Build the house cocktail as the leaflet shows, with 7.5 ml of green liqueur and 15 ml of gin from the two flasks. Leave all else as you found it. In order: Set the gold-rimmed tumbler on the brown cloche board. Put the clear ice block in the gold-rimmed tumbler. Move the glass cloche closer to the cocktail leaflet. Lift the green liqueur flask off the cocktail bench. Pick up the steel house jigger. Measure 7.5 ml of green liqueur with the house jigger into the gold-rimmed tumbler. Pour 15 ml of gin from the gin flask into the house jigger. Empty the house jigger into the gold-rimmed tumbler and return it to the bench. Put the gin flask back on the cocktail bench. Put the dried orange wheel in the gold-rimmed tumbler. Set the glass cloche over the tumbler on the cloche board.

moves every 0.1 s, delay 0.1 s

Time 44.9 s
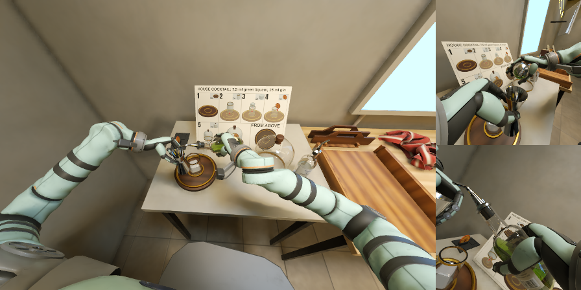C548 R498596335457580541488449585035t513513606i517571608m503551605e587598273 L467595321562565455441500419007t513475604i513448605m506462553e383590267 E513543

hold
L502498498
hold
hold
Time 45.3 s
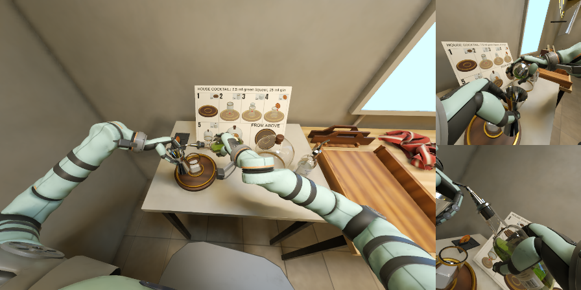C548 R498596335457580541488449585035t513513606i517571608m503551605e587598273 L468595320562565455441500419007t513475604i513448605m506462553e383590267 E513543

hold
R502494499502500497500 Lt502486495
R503491500504500493500
R505485500506501486500
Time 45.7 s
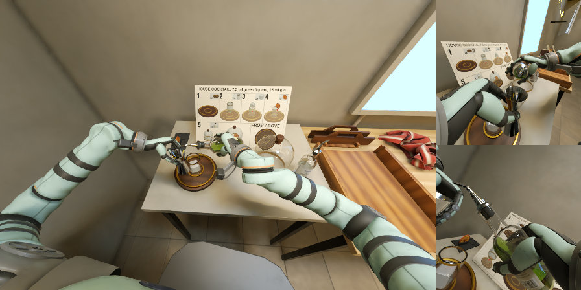C548 R499596335458580542487449585035t513513606i517571608m503551605e587598273 L468595320562565455441500419007t513474604i513448605m506462553e383590267 E513543

R506479501508501480500
R505472500510500477500e495474522
R503467499511500475500e492471523
R500466498510500476500e487472522
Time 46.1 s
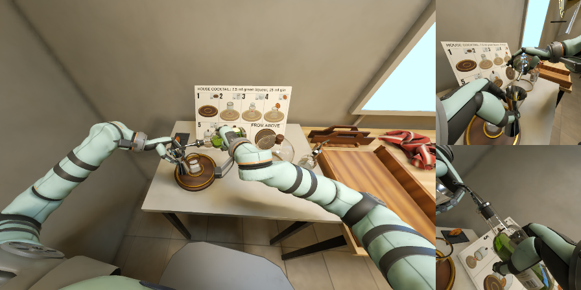C548 R502586337484582554470444577035t513513606i517571608m503551605e584587282 L468595320562565455441500419007t514474604i513448605m506462553e383590267 E513543

R498469497509500478500i500486500m500490496e486475519
R498477497507500484500e488482513
R498485497504500490500e492489508 L501498499
R499492498
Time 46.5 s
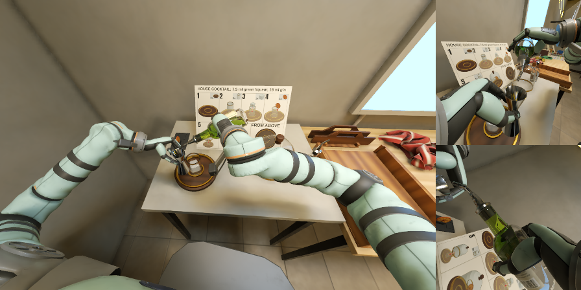C548 R502576337506577564455445570035t513513606i517571608m503551605e580580287 L468595320562565455441500419007t514474604i513448605m506462553e383590267 E513543

R501496498t501530494
hold
hold
hold
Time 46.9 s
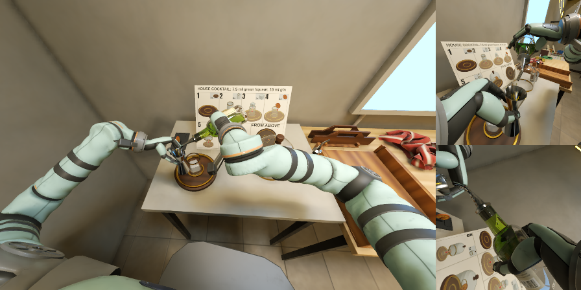C548 R501574336509576565453446570034t513514605i517571608m503551605e579579288 L468595320562565455441500419007t514474604i513448605m506462553e383590267 E513543

hold
hold
hold
hold
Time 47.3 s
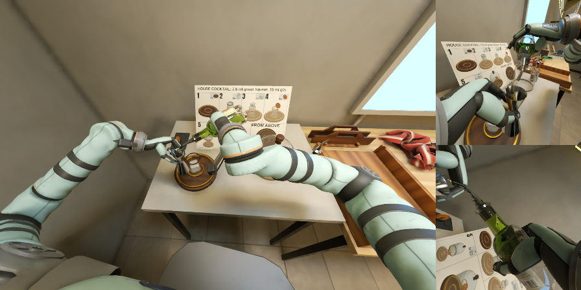C548 R501574336509576565453446570034t513514605i518571608m503551605e579579288 L468595320562565455441500419007t514474604i513448605m506462553e383590267 E513543

hold
hold
hold
hold
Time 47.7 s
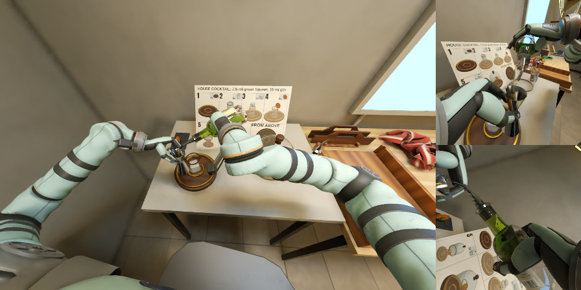C548 R501574336509576565453446570034t513514605i518571608m503551605e579579288 L468595320562565455441500419007t514474604i513448605m506462553e383590267 E513543

hold
hold
hold
hold
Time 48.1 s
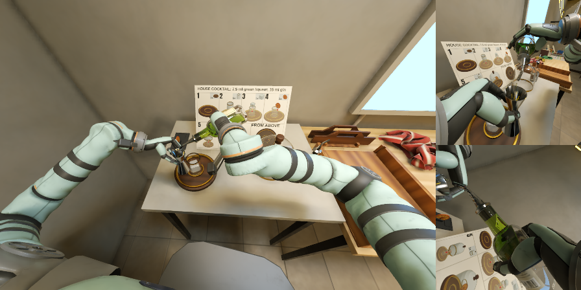C548 R501574336509576565453446570034t513514605i518571608m503551605e579579288 L468595320562565455441500419007t514474604i513448605m506462553e383590267 E513543

hold
hold
hold
hold
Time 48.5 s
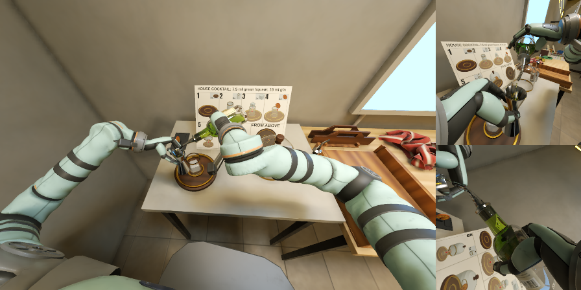C548 R501574336509576565453446570034t513514605i518571608m503551605e579579288 L468595320562565455441500419007t514474604i513448605m506462553e383590267 E513543

hold
Lt500487496
hold
hold
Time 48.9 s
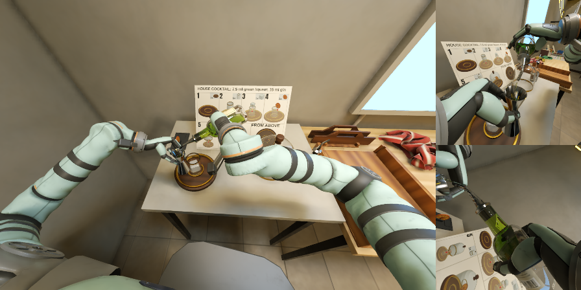C548 R501574336509576565453446570034t513514605i518571608m503551605e579579288 L468595320562565455441500419007t513474604i513448605m506462553e383590267 E513543

hold
Rt500529495m501490497
hold
hold
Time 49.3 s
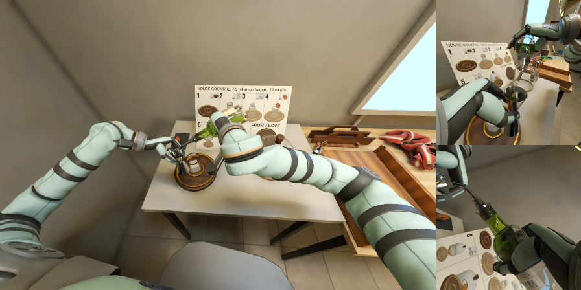C548 R501574336509576565453446570035t512514605i518571608m503552606e579579288 L468595320562565455441500419007t513474604i513448605m506462553e383590267 E513543

hold
hold
hold
hold
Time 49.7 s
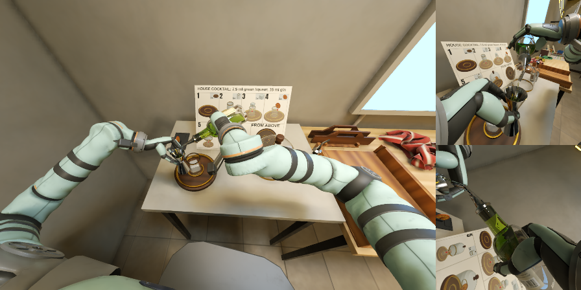C548 R501574336509576565453446570035t511514605i518571608m503552606e579579288 L468595320562565455441500419007t513474604i513448605m506462553e383590267 E513543

R501499498500500501500
R502505499498500506500
R503513500494500512500
R504523500491500519500
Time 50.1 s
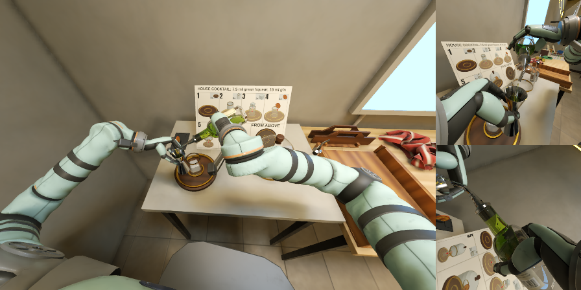C548 R502577337504578563457445571035t511514605i518571608m503552606e581582286 L468595320562565455441500419007t513474604i513448605m506462553e383590267 E513543

R503531499489500525500t503530494i499487500e516526479
R500534497488500528500e514528476
R496533495489500527500e509529475 Lt502487496
R495526495491500522500e505524480
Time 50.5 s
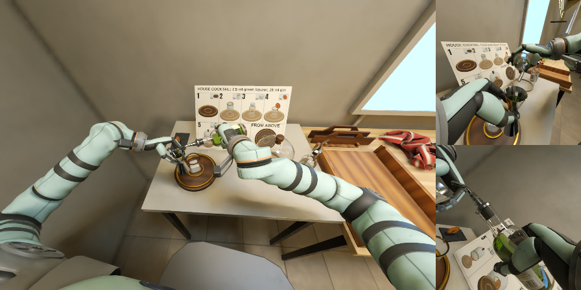C548 R501589336477583550475445580034t511514605i517571608m503552606e585591279 L468595320562565455441500419007t513474604i513448605m506462553e383590267 E513543

R495517496493500516500e502516486
R498508497e500508493
R500500498499500502500e500501498
Re500499500
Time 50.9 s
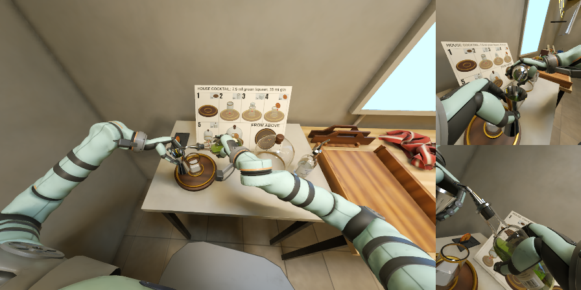C548 R498598335457580542488449585034t512515605i517571608m503552606e586599272 L468595320562565455441500419007t513474604i513448605m506462553e383590267 E513543

R501497498
hold
L500498499
R503494499499500502500 L499498502500502500500
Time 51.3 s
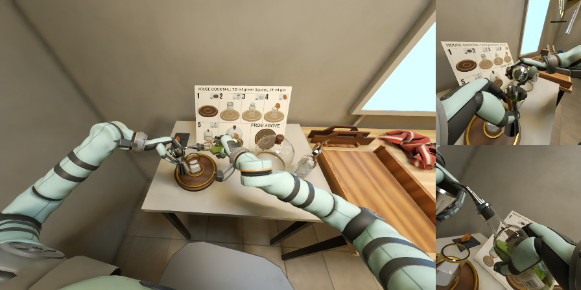C548 R498599335457580542489449585034t512515605i517571608m503552606e586599272 L468595321562565455441500419007t513474604i513448605m506462553e383590267 E513543

R505489500498500505500 L498497507500505500500
R510482501496500510500t504529495i499487500 L496497515501510501500
R515477501495500514500e514494498 L495497522501514502500
R523473499493501519500e521495493 L499498528502518506500
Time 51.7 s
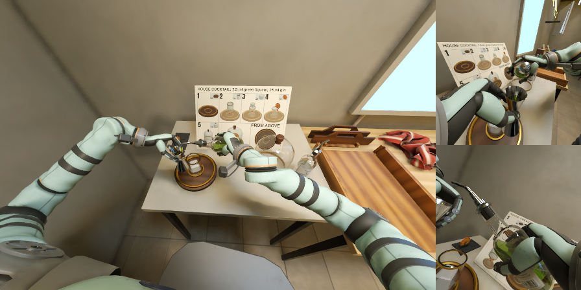C548 R501593336448576538494452588034t512514605i517571607m503552606e591598271 L466595326556565448432499426007t513474604i513448605m506462553e386587276 E513543

R531473496491501522500e526498484 L504500531504521510500
R538483490492501523500e531503471 L511502526506518516500
R540494484493502523500e532508461 L515504518509513520500
R533500484492502523500 L509505509512507524500
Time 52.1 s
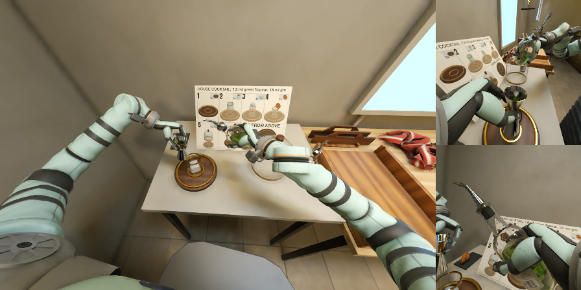C548 R512585334428562531508463593035t513514605i516571607m503552606e600598263 L467597336531574440416491446007t513474604i513448605m506462553e394581292 E513543

R521502488491502524500 L500506502513502526500
R511502493491502524500 L495507500513500525500
R506503496491501523500 L495509501514500525500e507489511
R504503497492501520500 L496508502514500525500
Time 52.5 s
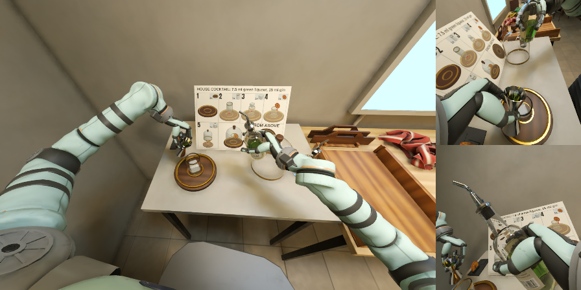C548 R522585329409532526522484596035t513514605i516571607m503552606e605606247 L466601341492589455422466447007t513474604i513448605m506462553e398572302 E513543

R504503498494502516500t501530494 L499506501513500525500
R503502498496501511500 L501503499513500526500
R502501497498500507500 L501502497513500526500
R501500497499500503500 L502500497513500525500
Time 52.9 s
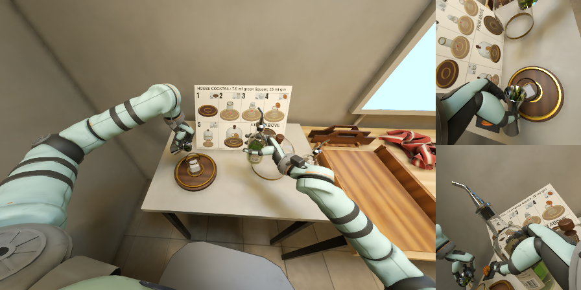C548 R523586328404515526525497597034t512514605i516571607m503552606e602610242 L464604341460587471437451440007t513474604i513448605m506462553e403566306 E513543

L504499497513500525500e528486518
L505498496513500525500
L506498496512500524500
L506498496511500522500
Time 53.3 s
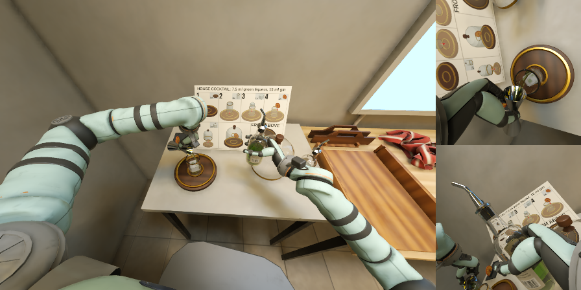C548 R523587328404512525526499597034t511515605i516571607m503552606e602610241 L465604341426566488460443428007t513474604i513448605m506462553e417556316 E513543

L505498496509500518500e533474512
L503498497506500512500e526478508
L501498497503500507500
L500498498501500503500
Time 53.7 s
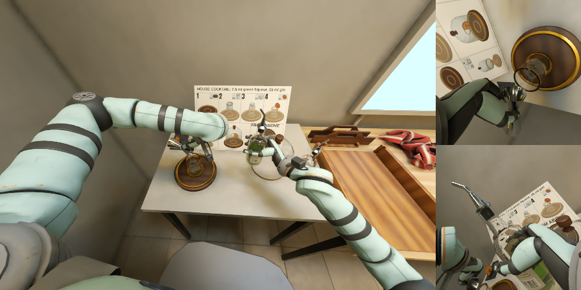C548 R523587328404512525526499597034t511515605i516571607m503552606e602610241 L466603341413549495473444421007t513474604i513448605m506462553e427547319 E513543

hold
hold
hold
hold
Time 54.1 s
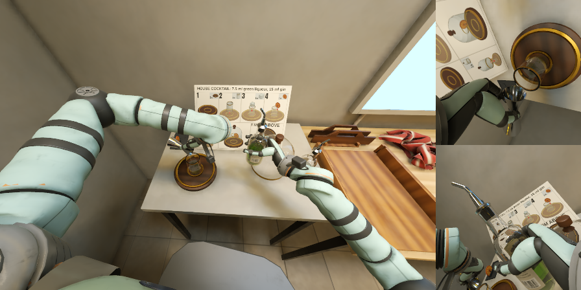C548 R523586328404512525525499597034t511515605i516571607m503552606e602610241 L466603341411546495475444421007t514474604i513448605m506462553e429546320 E513543

hold
L499499498
hold
hold
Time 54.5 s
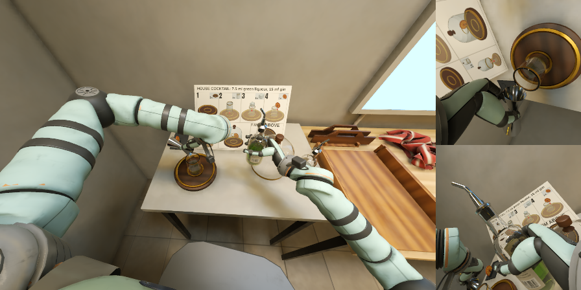C548 R523586328404512525525499597034t511515605i516571607m503552606e602610241 L466603340411546495475444421007t514474604i513448605m506462553e428546320 E513543

hold
R496501499 L499498499499500497500
R492505500500501500500 L498498499497500493500
R487512501 L496498500494500488500
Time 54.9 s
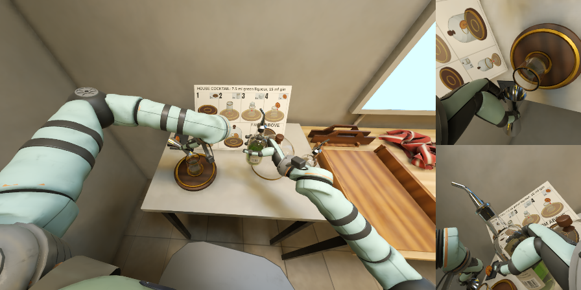C548 R522587328404512525525499597034t511515605i516571607m503552606e601611241 L466603340412548495474444421007t514474604i513448605m506462553e427547320 E513543

R482520502500502499500 L495498501491500483500
R476528503500503499500 L494498502489500477500
R472534503500503500500 L493497502487500473500
R471537502499503500500 L494496501485500471500
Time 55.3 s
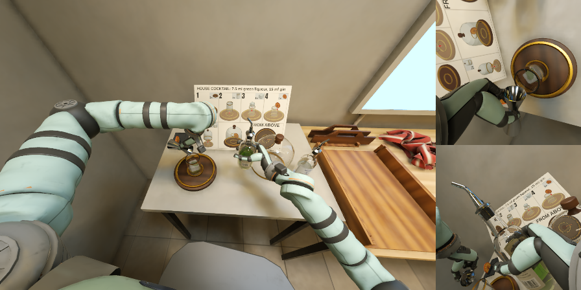C548 R515596330405512528528499596034t511515605i516571607m503552606e591617239 L465603341428568487459443429007t514474604i513448605m506462553e414553315 E513543

R473539502499504499500t504530494 L496495501485500470500
R477538501500504499500 L496492502486499471500
R483534501 L495488501486499473500
R492523500 L491481502487500475500e482509484
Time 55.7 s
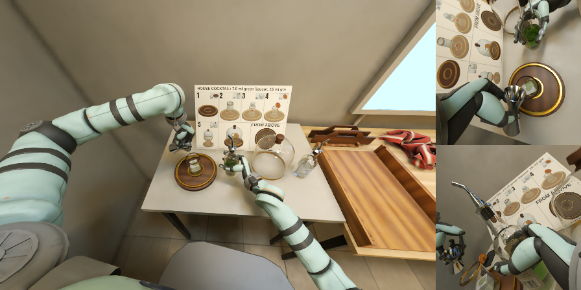C548 R503614331406512533533499594034t512515605i516571607m503552606e575624234 L464602342463588470435452441007t514474604i513448605m506462553e401559306 E513543

R499511499499501499500 L489475501489500476500
R501504498 L497474486491498478500
R501501498 L507476468492496480500
L514481458493495482500
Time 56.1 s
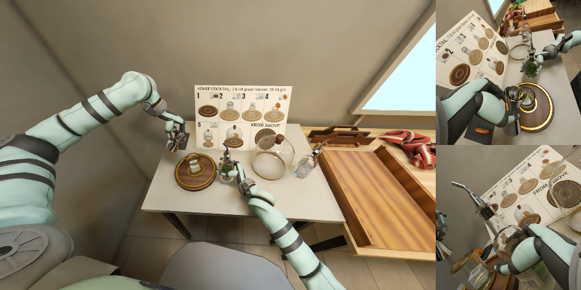C548 R501622332407513534534499594034t512515605i516571607m503552606e572625232 L462593340497589455421470446007t514474604i513448605m506462553e392561298 E513543

R501499499 L516485457493494482500
L509489467491493480500
L501491479490492479500
L497494488491493481500
